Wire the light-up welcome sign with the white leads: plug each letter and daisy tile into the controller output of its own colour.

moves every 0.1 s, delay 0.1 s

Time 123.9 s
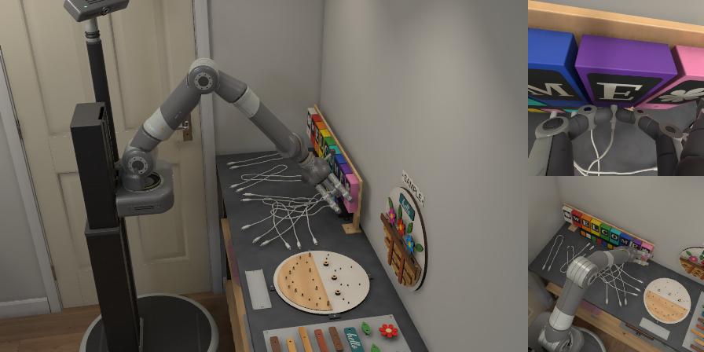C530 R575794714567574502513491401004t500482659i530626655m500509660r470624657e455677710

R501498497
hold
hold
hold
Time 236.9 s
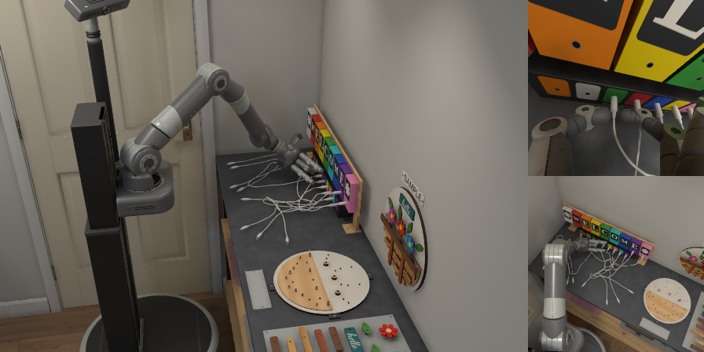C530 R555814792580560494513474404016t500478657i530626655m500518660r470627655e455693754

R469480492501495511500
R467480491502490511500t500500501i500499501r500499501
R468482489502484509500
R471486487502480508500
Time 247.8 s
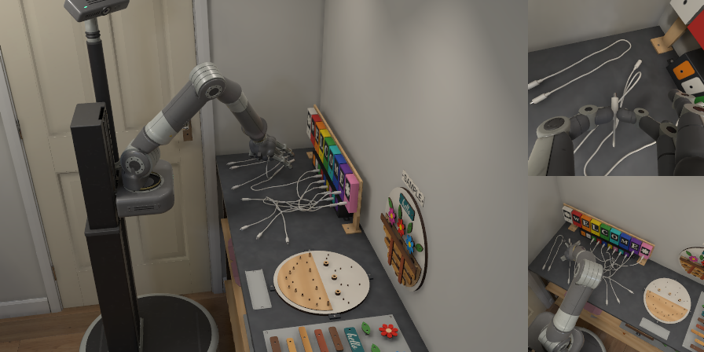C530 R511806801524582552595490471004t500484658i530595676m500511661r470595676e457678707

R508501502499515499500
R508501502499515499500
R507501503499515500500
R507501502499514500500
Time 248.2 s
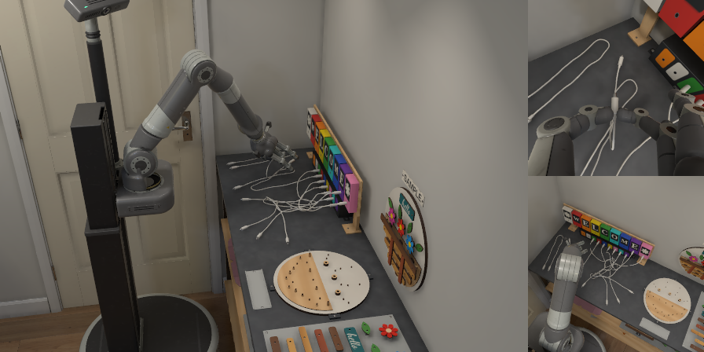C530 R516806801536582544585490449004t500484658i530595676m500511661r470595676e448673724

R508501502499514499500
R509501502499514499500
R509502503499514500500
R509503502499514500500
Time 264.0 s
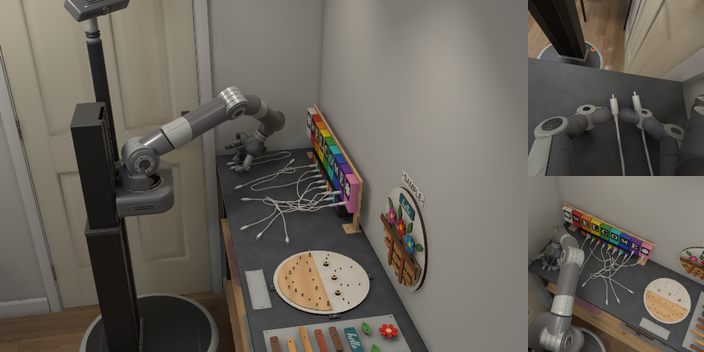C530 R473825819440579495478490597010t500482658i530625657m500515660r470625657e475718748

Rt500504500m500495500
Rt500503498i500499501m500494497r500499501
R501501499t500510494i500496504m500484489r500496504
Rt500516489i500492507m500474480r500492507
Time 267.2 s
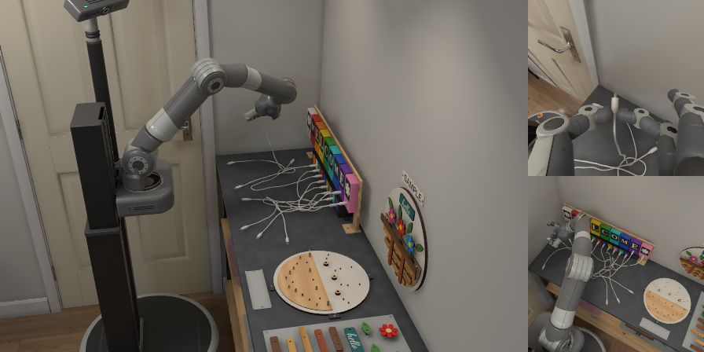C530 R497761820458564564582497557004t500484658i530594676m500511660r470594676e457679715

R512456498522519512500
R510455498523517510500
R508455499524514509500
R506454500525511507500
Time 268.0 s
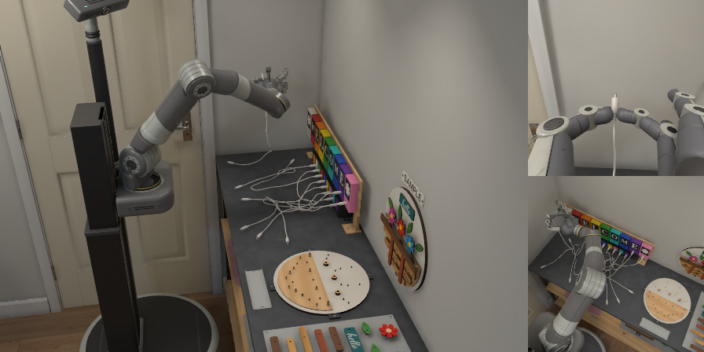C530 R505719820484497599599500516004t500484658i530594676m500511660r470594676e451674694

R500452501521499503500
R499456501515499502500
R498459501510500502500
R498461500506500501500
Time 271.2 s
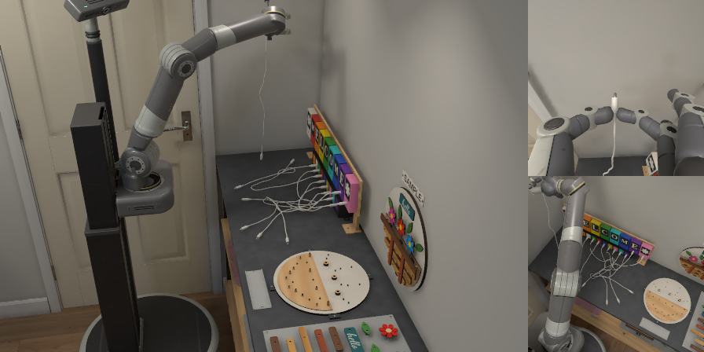C530 R508668832491533594600500509004t500484658i530594676m500511661r470594676e434664711

R507500514499506499500m500483490
R507500514499506499500m500484491
R507499514499505500500
R507500514499505500500t500510493
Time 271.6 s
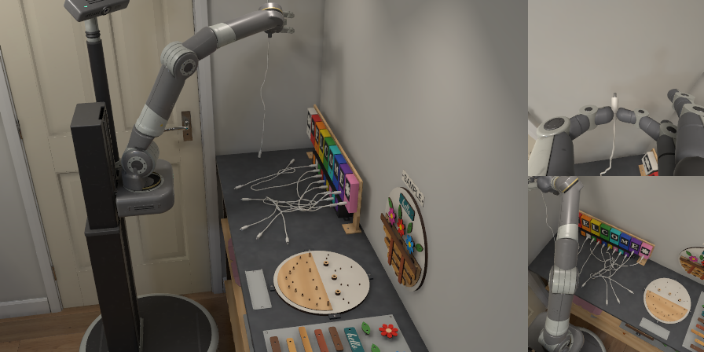C530 R511668838499535594600500501004t500484658i530594676m500511661r470594676e435664714

R508500515499506500500t500510494m500485491
R506499514499506500500m500484490
R505500513499505500500t500512493m500482489
R504505511498504500500t500510494m500485491
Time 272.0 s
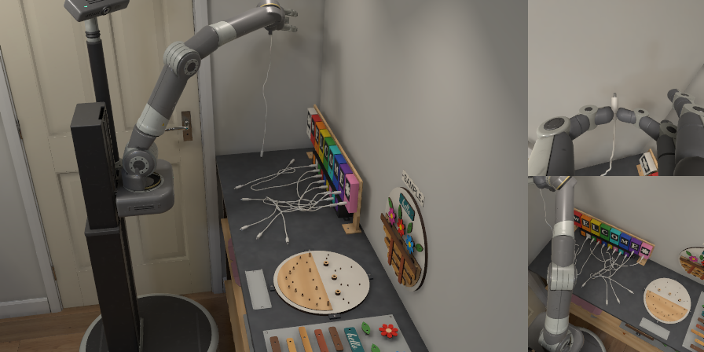C530 R514668845507537593600500493004t500484658i530594676m500511661r470594676e437665718

R502510507497502500500
R495515502496499500500
R490520498495497500500
R486525494495495500500
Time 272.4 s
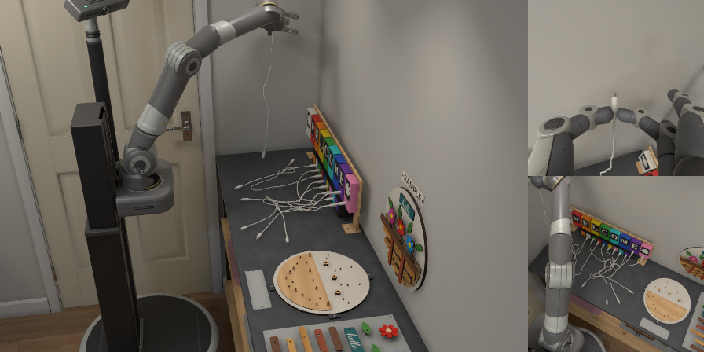C530 R515672848509541591600500490004t500484659i530594676m500511661r470594676e437666721

R482529490494493500500
R478530487493491500500t500511493m500484490
R475530484493489500500t500513492m500480487
R472532483493488500500t500515490m500477484
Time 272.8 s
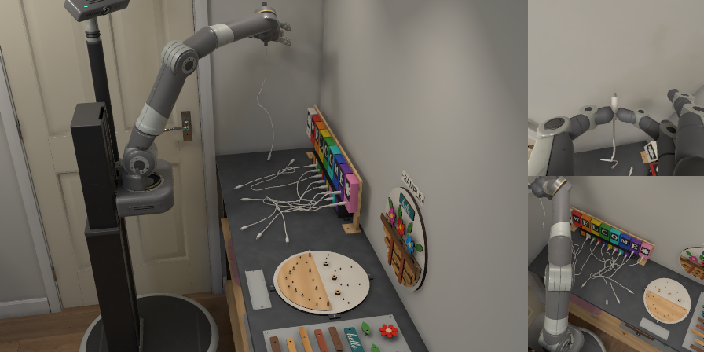C530 R507685844500548587600500500004t500484659i530594676m500511661r470594676e434664718

R471533482493487500500t500516489m500475482
R470533481493487499500t500518488m500472480
R471533480493487499500t500520486m500470477
R470533480493487499500
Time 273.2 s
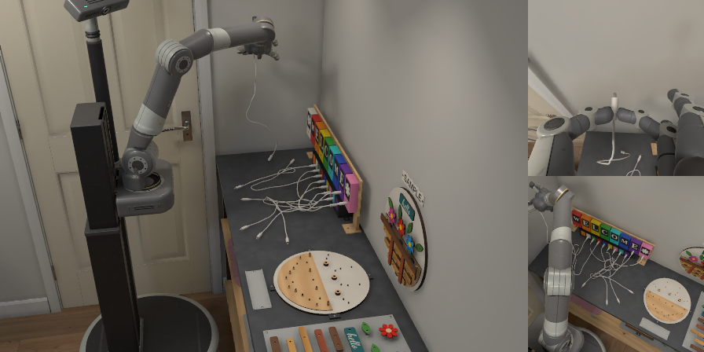C530 R492702835483558580598499521004t500484659i530594676m500511661r470594676e429661714

R470533481493487499500
R469533482493487498500
R470533482493487497500
R473532483493490498500
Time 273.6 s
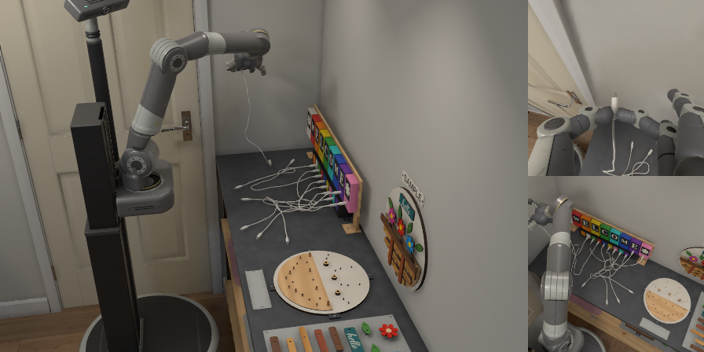C530 R478717827471566570592499539004t500484659i530594676m500511661r470594676e425660713

R478531484494494498500
R488529488494502498500
R497528492495510498500
R506527496495518498500
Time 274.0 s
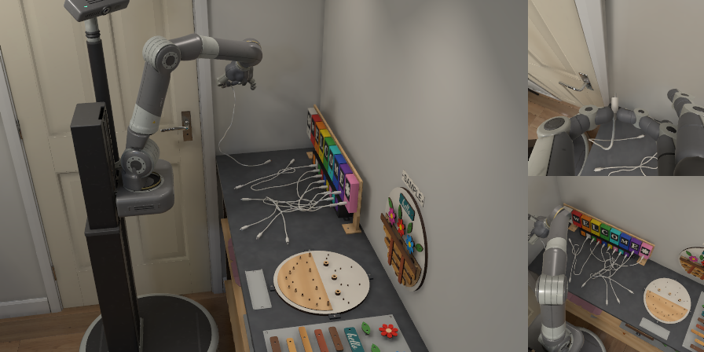C530 R471730820471572563591500541004t500484659i530594676m500511661r470594676e418658713

R514525498495525499500
R517523500496528499500
R519523501496529499500
R517522501496527499500
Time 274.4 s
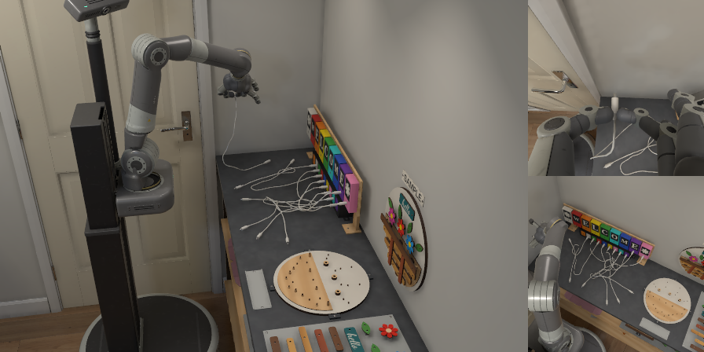C530 R476741820493576565599501510004t500484659i530594676m500511661r470594676e411656713

R517521501497526499500
R516519501497524499500
R515518500497520500500
R515518500498518500500
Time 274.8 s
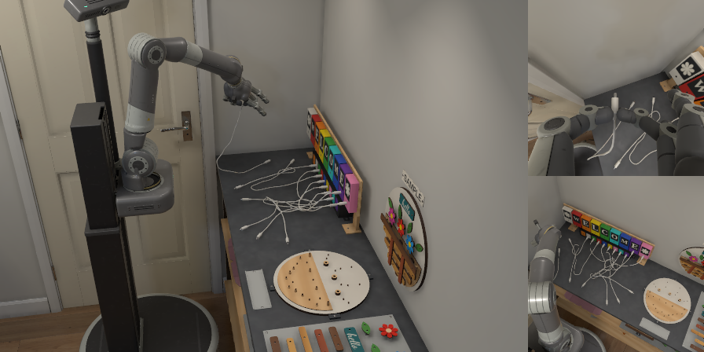C530 R484750820517579558596500472004t500484659i530594676m500511661r470594676e409656715

R515519500498518499500
R516520499498517499500
R518521498498516499500
R519522496498516499500
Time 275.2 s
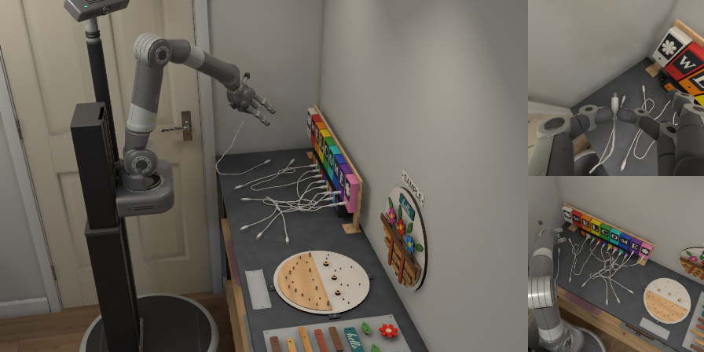C530 R491759819531581549585499447004t500484659i530594676m500511661r470594676e413657718

R519523496499516499500
R520525496498516498500
R523526495498516498500
R524527495498517499500
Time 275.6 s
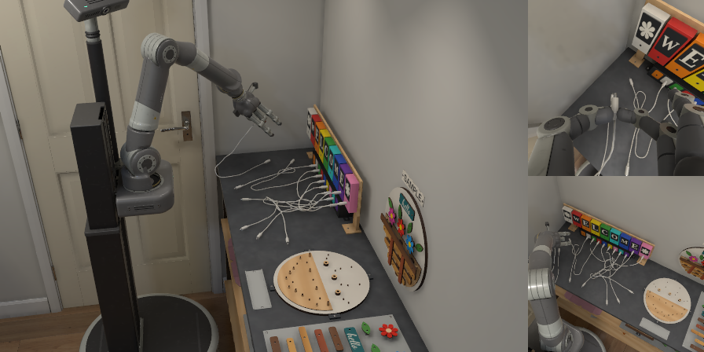C530 R500770817543582538570497428004t500484659i530594676m500511661r470594676e418660727

R527532493497520499500
R531536493497523499500e512520545
R535539494497524499500
R538542493497524499500
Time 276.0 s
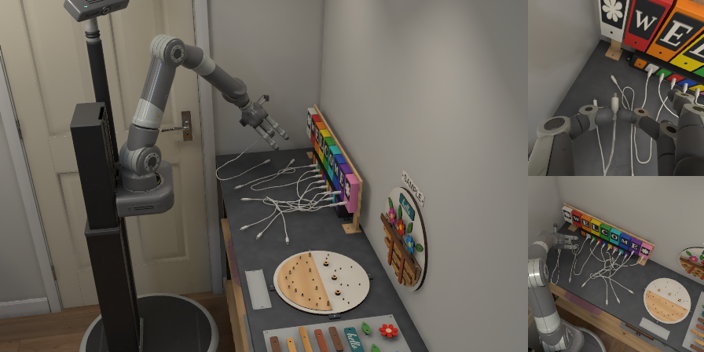C530 R512784814552583521546494411004t500484659i530594676m500511661r470594676e423666743

R537541496497520499500
R536538499497515499500
R534534500498509499500
R532531502500504499500
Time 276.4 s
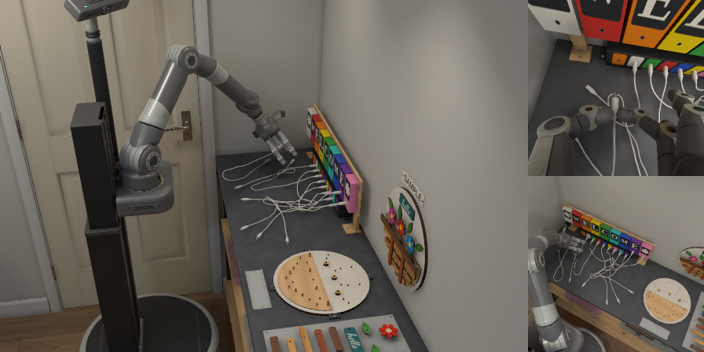C530 R530804812555583500516489402004t500484659i530594676m500511661r470594676e435685764

R531525503
R529519504500500500500
R527513504
R524508503t500518487i500499500m500473480r500499500
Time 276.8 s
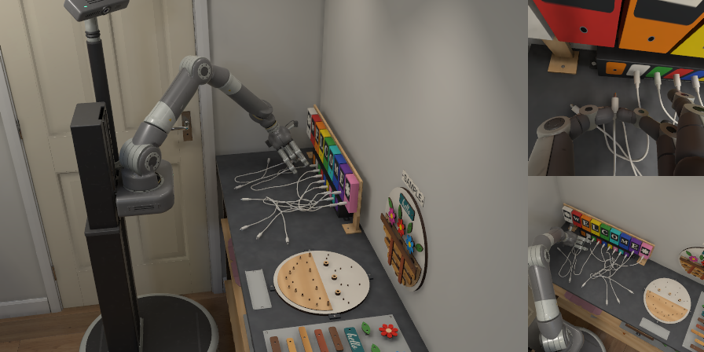C530 R543814814555583499514489402004t500484659i530594676m500511661r470594676e445696768

R516504502t500515490i500498501m500477485r500498501
Rt500512493i500497501m500481488r500496502
Rt500514492i500499501m500479487r500498501
Rt500516490i500501500m500476484r500499500
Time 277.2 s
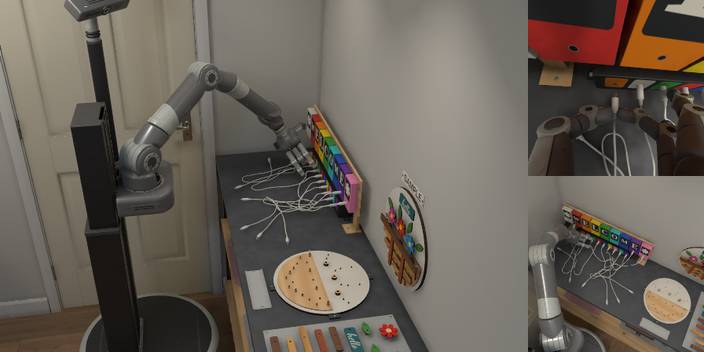C530 R549816814555583499514489401004t500484659i530592677m500511661r470593677e448698768

Ri500505498m500475483r500505498
Ri500518490r500517491
Ri500518490r500518490
Ri500518489r500518489
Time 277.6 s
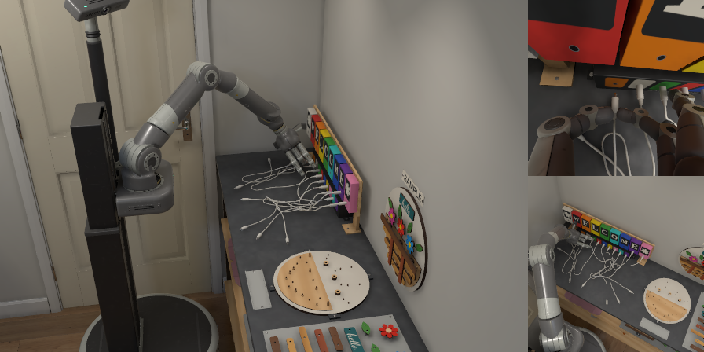C530 R549816814556583499514489402003t500484659i530603672m500511661r470603672e448698768

Ri500517488r500517488
Ri500514489r500514488
Ri500510491r500509492
hold
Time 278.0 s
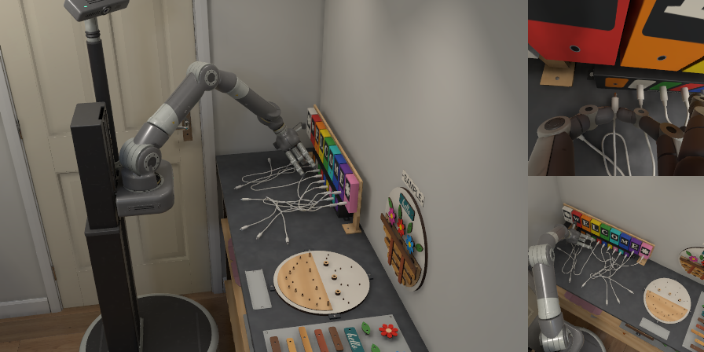C530 R549816814556583499514489402003t500484659i530622659m500511661r470623659e448698768

hold
hold
R505498501
R511497503e509504495
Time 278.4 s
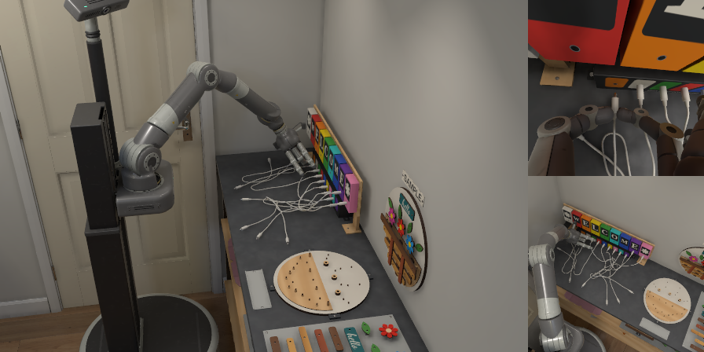C530 R549816814556583499514489402003t500484659i530626655m500511661r470626655e448698768

R511499502
R508500500
R505499501
R504499500
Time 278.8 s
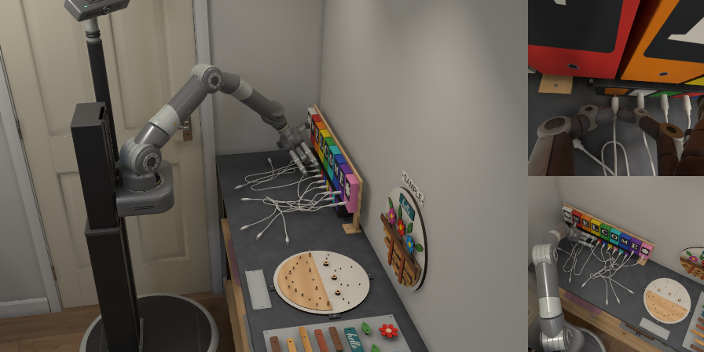C530 R553816815556583499514489402003t500484659i530626655m500511661r470626655e451700767

R504499500
R505499499
hold
hold
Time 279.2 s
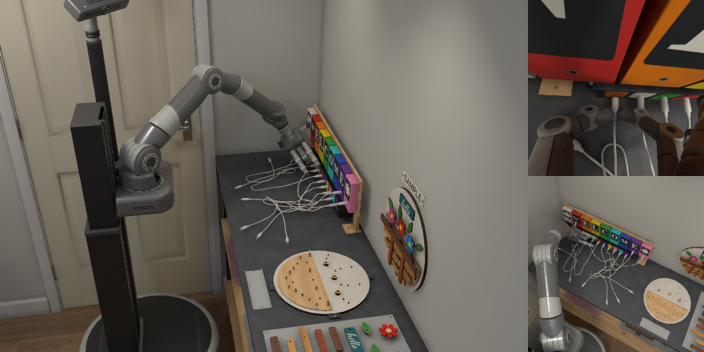C530 R554815815555583499514489402003t500484659i530626655m500511661r470626655e452701766

R502499499t500512493i500500501m500480488
R501499500t500504498i500500501m500493497
Rt500499500i500499500m500501500
R501500500500500498500t500498500i500501498m500502500
R501502500498499493500t500496500i500502497m500504500
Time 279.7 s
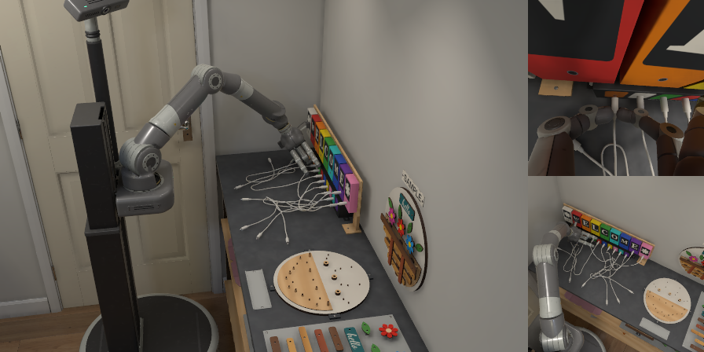C530 R554815815556583499514489402004t500484659i530625657m500511661r470626655e451701767

R499505500496499488500t500495500i500503497m500505500
R498505501495499485500t500492499i500503497m500509499r500499501
R498505500495498484500t500494499i500504496
R499505499495498486500t500498499e453532544
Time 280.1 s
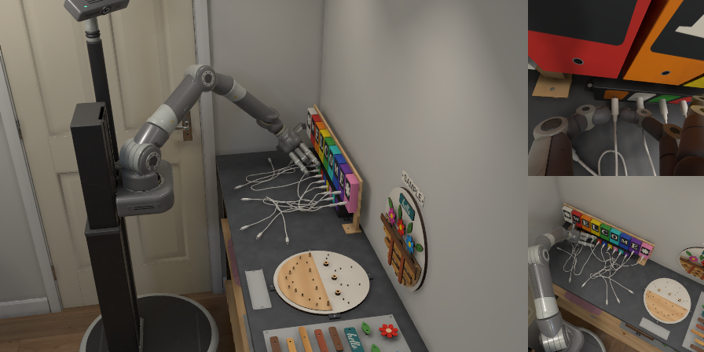C530 R555817815567574496513482402014t500479659i530623659m500516661r470626656e442704777

R500503499496499488500i500504496e451540542
R500500501497499489500
R500498502498499493500i500503497
hold
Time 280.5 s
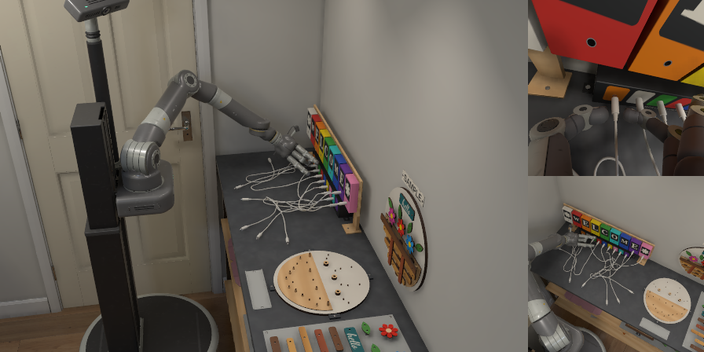C530 R555818815580560494512474404021t500477658i530623658m500521660r470625656e423719794

hold
hold
Rt500505500i500502498m500495500
hold
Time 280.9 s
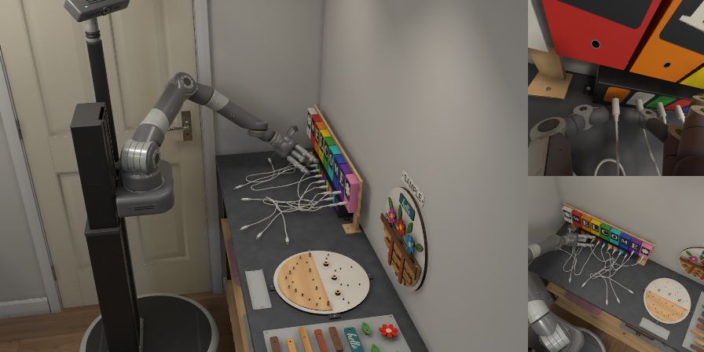C530 R555818815581558494512473404021t500477658i530623658m500521660r470625656e421721795

Ri500502498m500495500
R500499499t500504500m500495500
Rm500495500
Rt500503500m500494500
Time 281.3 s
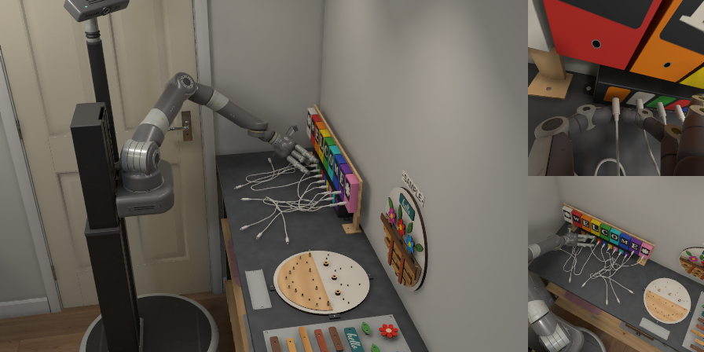C530 R555818815581558494512473404011t500481658i530622659m500516660r470625656e421720795

Rt500502498i500502498m500493496r500498502
Rt500510493i500499501m500483488r500494506
Rt500516489i500495504m500474480r500493506
Rt500517488i500493506m500473480r500493506
